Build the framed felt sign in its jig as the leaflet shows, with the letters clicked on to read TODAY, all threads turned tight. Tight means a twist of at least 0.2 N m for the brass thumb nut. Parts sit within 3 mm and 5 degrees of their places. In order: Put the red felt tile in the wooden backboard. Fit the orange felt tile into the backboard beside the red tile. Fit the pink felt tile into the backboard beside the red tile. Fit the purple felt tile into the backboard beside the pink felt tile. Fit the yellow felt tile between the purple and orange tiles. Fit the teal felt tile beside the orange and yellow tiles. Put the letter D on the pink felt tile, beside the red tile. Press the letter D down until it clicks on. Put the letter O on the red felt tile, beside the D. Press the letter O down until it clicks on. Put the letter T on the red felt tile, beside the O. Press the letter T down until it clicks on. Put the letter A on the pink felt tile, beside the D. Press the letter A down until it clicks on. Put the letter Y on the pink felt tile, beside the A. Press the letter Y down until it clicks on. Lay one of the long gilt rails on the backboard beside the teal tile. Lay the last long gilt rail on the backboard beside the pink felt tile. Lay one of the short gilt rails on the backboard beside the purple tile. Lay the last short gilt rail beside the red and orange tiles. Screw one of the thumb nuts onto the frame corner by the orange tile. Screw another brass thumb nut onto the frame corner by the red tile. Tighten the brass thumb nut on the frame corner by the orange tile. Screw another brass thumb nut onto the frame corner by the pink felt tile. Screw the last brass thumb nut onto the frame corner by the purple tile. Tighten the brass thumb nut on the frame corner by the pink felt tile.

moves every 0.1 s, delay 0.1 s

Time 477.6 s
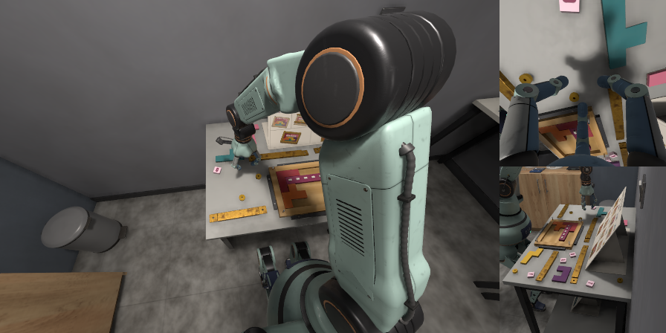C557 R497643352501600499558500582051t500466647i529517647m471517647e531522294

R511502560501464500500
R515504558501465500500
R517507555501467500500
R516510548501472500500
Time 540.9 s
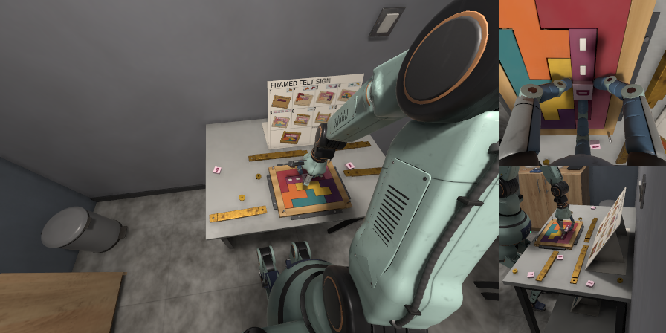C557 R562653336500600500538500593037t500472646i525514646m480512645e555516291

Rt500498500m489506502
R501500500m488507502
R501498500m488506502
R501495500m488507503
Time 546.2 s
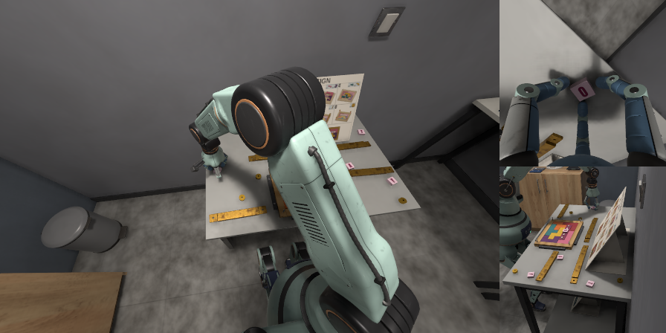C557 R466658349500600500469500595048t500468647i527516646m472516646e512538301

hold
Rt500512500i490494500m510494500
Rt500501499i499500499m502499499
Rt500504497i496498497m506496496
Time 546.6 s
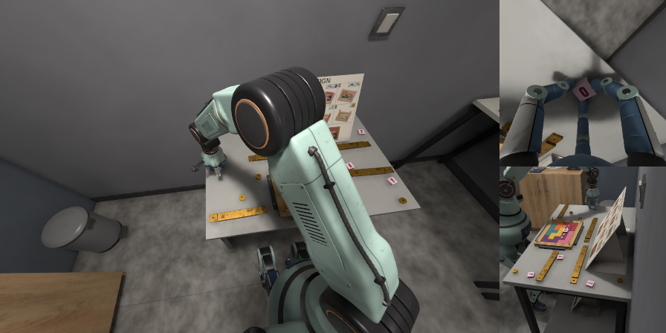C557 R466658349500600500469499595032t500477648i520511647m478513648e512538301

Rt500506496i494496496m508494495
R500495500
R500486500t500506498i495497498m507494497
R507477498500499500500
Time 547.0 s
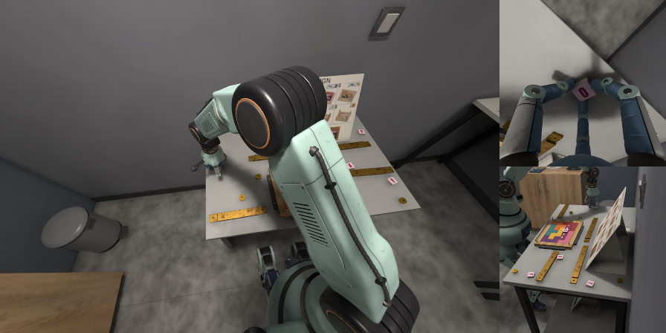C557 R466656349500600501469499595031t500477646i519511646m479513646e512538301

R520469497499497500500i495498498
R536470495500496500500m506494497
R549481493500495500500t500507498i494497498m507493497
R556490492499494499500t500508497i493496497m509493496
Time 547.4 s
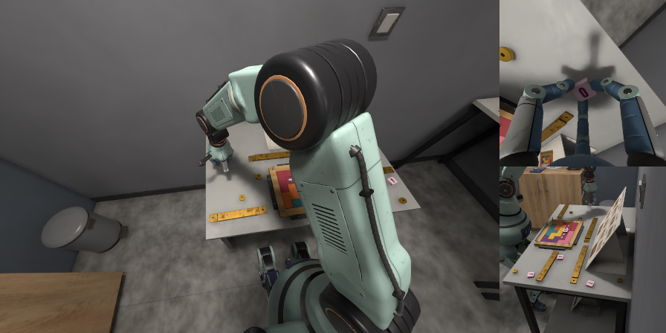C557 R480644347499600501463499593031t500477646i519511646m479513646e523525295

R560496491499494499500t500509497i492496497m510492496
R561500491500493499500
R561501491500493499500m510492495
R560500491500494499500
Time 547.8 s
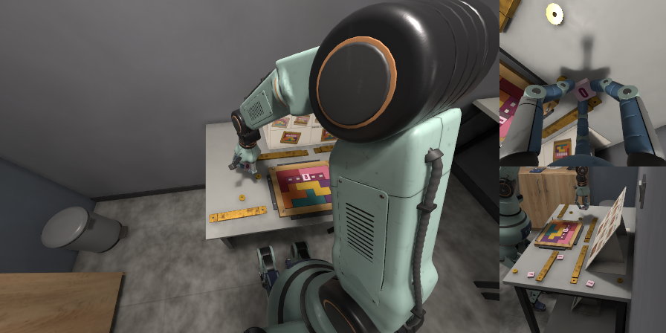C557 R503643343499600500455499589030t500477646i518511645m478513646e533519291

R561500491500494499500
R560500492500493499500
R560501492500493499500
R559503491500494499500
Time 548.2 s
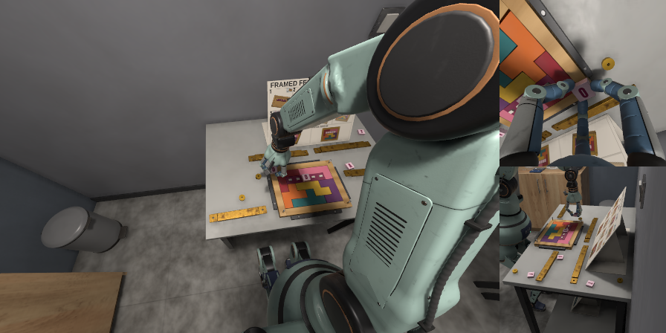C557 R533643339499600500445499584030t500477647i518511645m479512646e546513285

R555506492500494499500
R544509494500495498500
R529513496499497498500
R515512499
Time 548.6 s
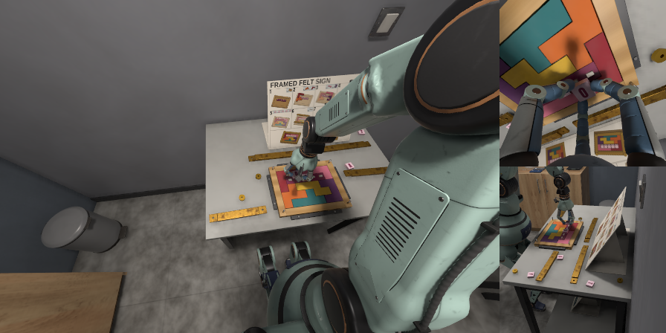C557 R552647336499600500439500580030t500477647i518511645m479512646e552513286

R506509500500499499500t500507497i495497498m508492496
R501506500t500506497i497498499m506493497
R500503500
R500502500
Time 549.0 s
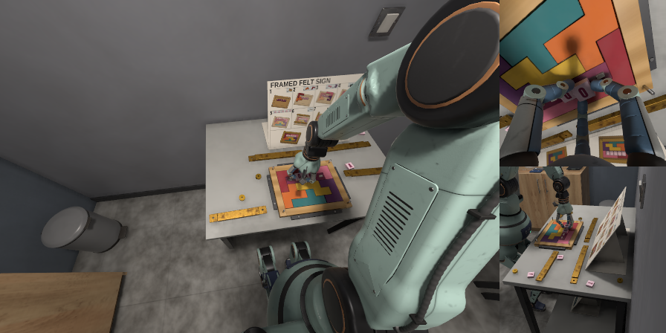C557 R554650336500600500439500579031t500477646i519511646m478512646e552514288

hold
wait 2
R500501499
R500503499500499500500
R500505499
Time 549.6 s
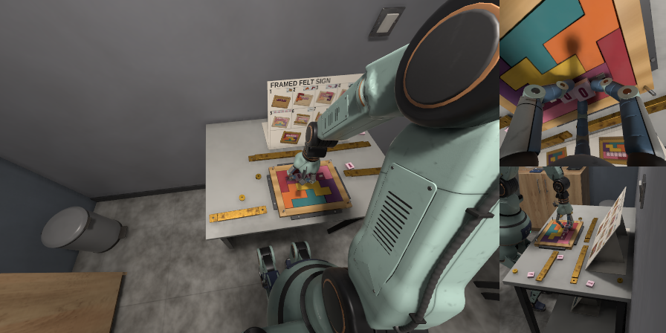C557 R554650335500600500439500579031t500477646i519511646m478512646e552514288

R500506500500499500500
R500505500
R500504500i498497499m507494497
hold
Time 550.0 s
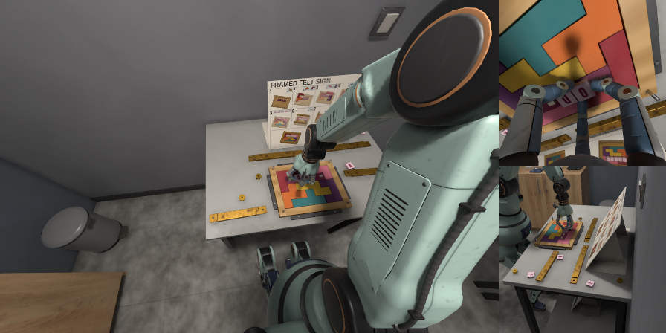C557 R554652335500600500437500578031t500477646i519511646m478512646e552515290

R500501500
hold
hold
R500500500t500506498i498498499m506495497
R500499500t500502499i499499499m502498499
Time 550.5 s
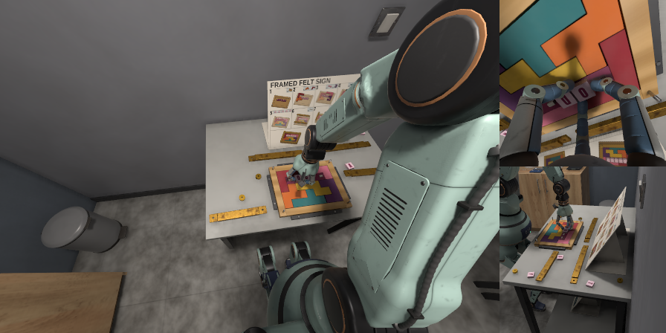C557 R554653335500600500437500578031t500477646i519511646m478512646e552516290

R500497500t500499500i501501500m499500500
R500495500t500497500i503502500m497501500
R500492500t500495500i504502500m496502500
R501491501t500493500i506504500m494503500
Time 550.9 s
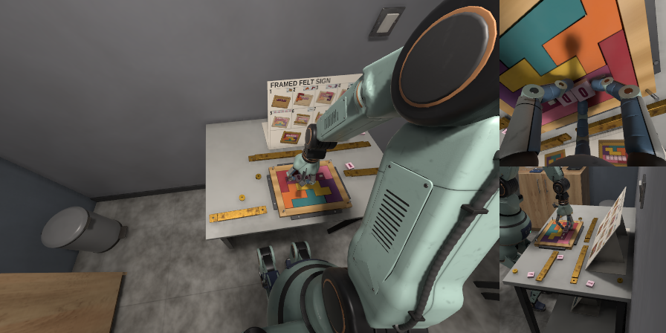C557 R554651335500600500437500578036t500474646i521512646m476513646e552515289

R509494502t500495500m497502500
R517498503i504502501
R518500503
R514501503
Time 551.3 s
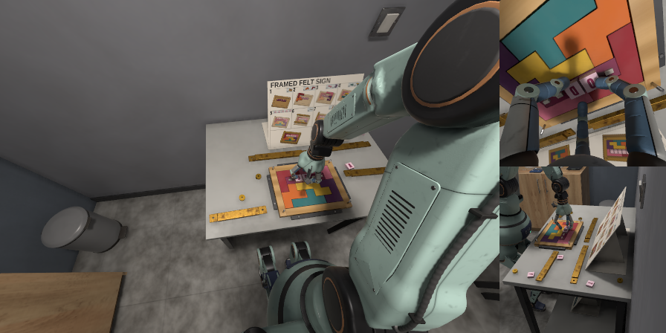C557 R558649336500600500438500578047t500469646i527515646m472516646e553514287

R508504502
R503508501
R500510500
R500510499i500501501
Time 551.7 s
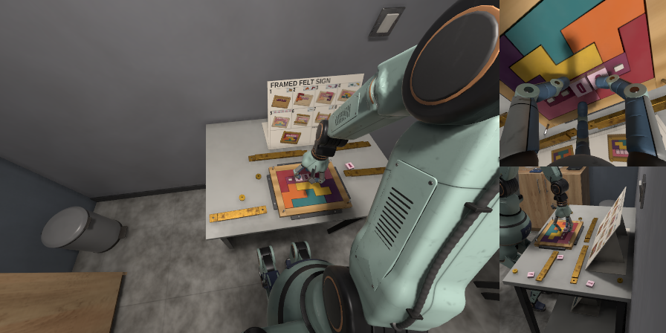C557 R561650337499600500437500578047t500469646i527515645m472516646e555515289

R501502500
R501496500i501502503
R500496500
hold
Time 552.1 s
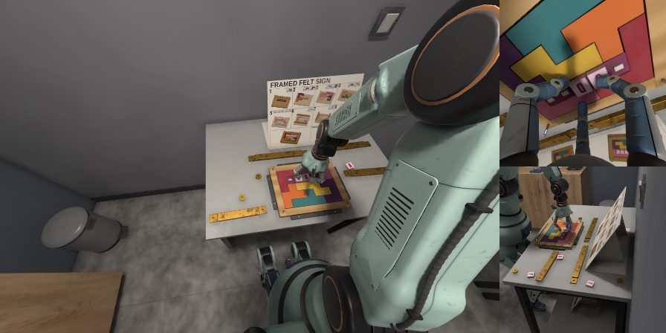C557 R561650337499600500438500578047t500469646i528516647m472516646e555515289

hold
hold
R500496500
R500493500
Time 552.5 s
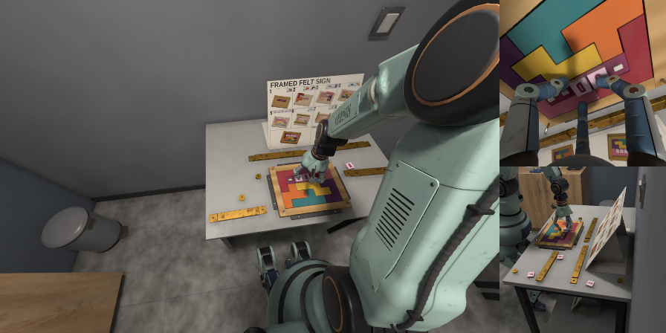C557 R561649337500600500437500578048t500469646i528516647m472516646e555514288

R500489500
R500485500
R500485500
R500488499
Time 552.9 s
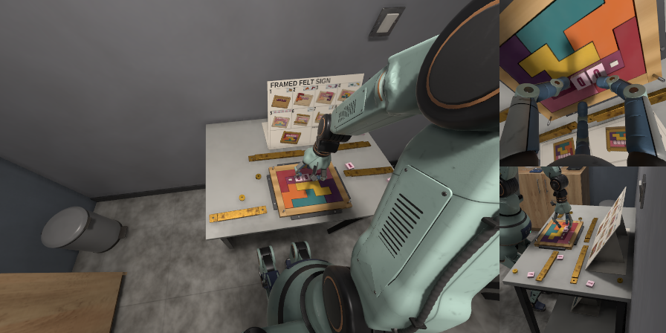C557 R561644337500600500438500578048t500469646i528516647m472516646e555512285

R500493500
hold
hold
hold
B500499500
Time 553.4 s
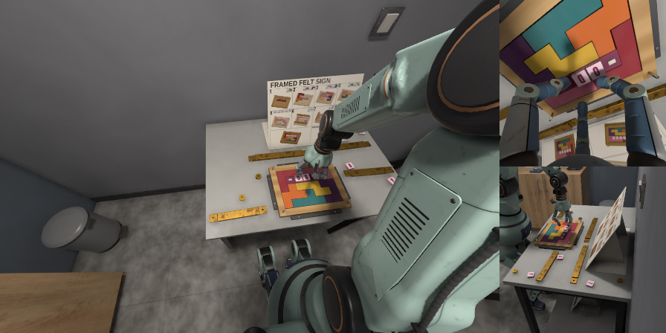C557 R561641337500600500438500578048t500469646i528516647m472516646e554511282

B499496500
B499491500
B499486500
B498482500
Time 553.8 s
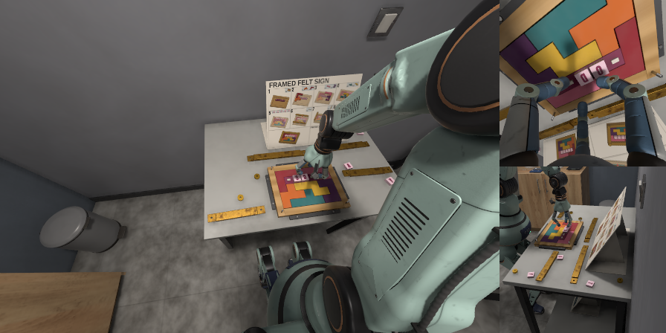C557 R561641337500600500438500578048t500469646i528516647m472516646e554511282

R501500500 B498478500
B498474500
B497471500
B497469500
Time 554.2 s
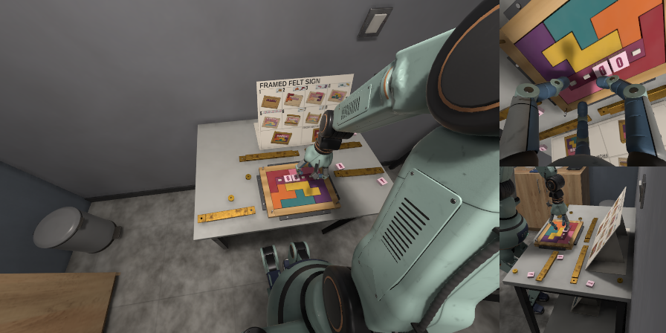C557 R561641337500600500438500578048t500469646i528516647m472516646e553511282

B497466500
B497465500
B497464500
B497463500
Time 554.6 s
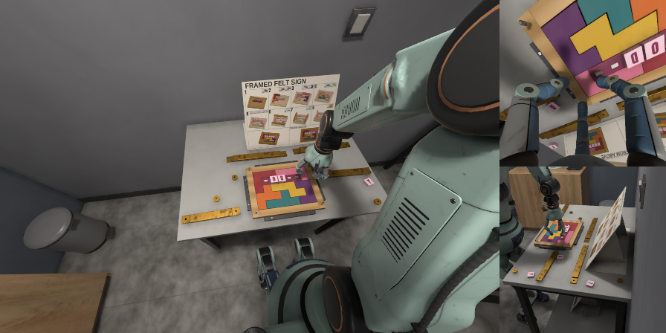C557 R561641337500600500438500578048t500469646i528516647m472516646e552511282

B496464500
B496465500
B497466500
B497467500
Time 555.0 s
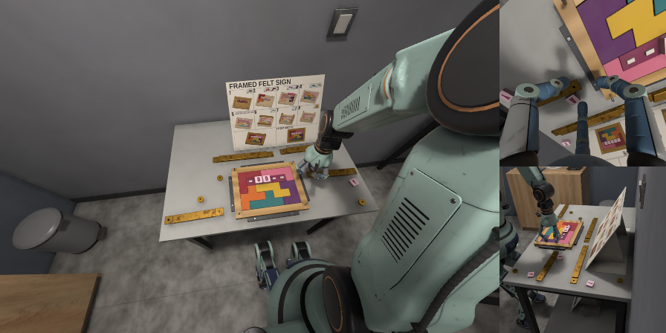C557 R561641337500600500438500578048t500469646i528516647m472516646e554511282

B497470500
B498473500
B498477500
B498481500
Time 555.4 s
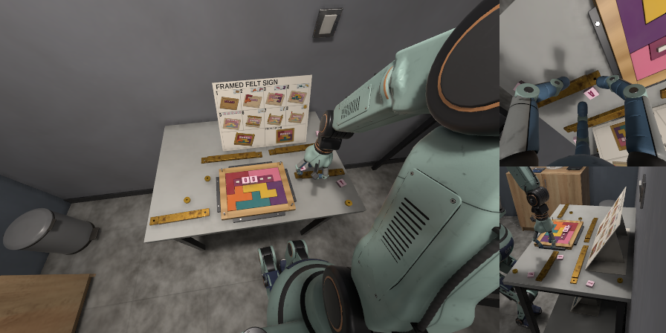C557 R561641337500600500438500578048t500469646i528516647m472516646e553511282

B499485500
B499490500
B499495500
hold
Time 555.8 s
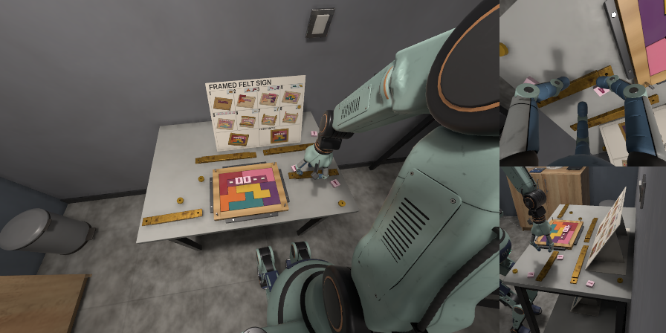C557 R561641336500600500437500578048t500469646i528516647m472516646e554511282

hold
hold
hold
hold
R502493506t500499500
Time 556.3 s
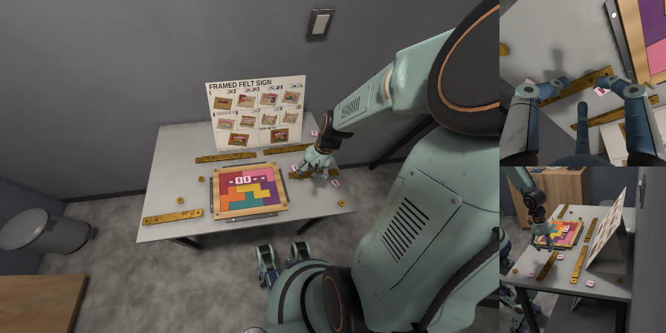C557 R561641337500600500438500578048t500469646i528516647m472516646e554511282

R505486515500501500500
R510487530500503500500
R514492542500505500500
R517496552500506500500
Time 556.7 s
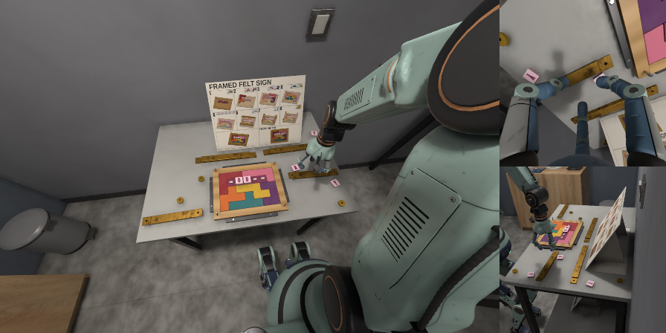C557 R564637346500600500440500580048t500468646i528516647m472516646e556513287

R519498556500507500500
R519500557500507500500
R519500556501506500500
R519500557501506500500
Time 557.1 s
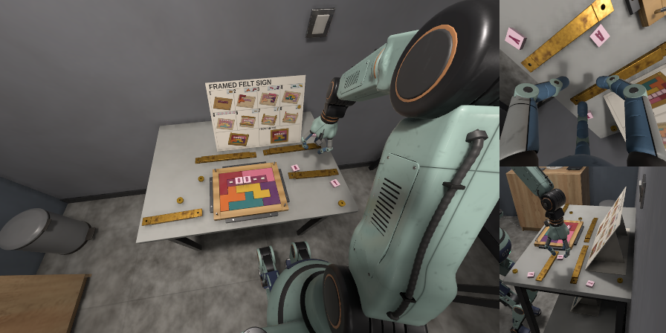C557 R572636367500600499447501585048t500468646i528516647m472516646e559522298

R519501556501506500500
R519503555501506500500
R518506554501506500500
R514519543501504500500
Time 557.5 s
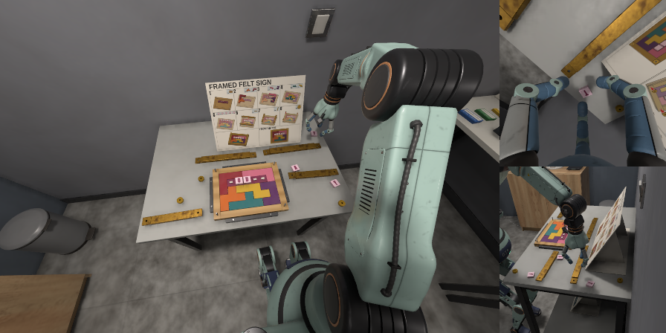C557 R580636392500600499455501590048t500468646i528516647m472516646e565539314

R509531528502502500500
R504531514
R501525505
R500513501
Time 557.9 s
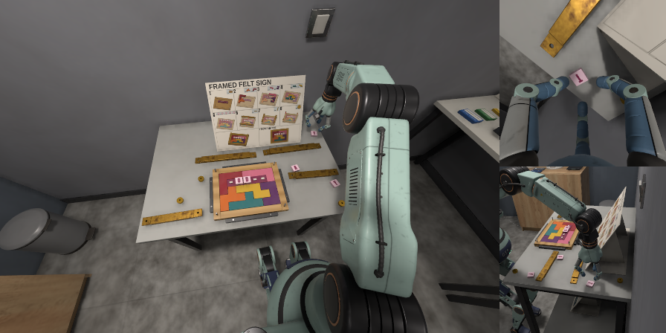C557 R585647405499600499459500591048t500468646i528516647m472516646e568557324

R500505500
hold
hold
R501502498
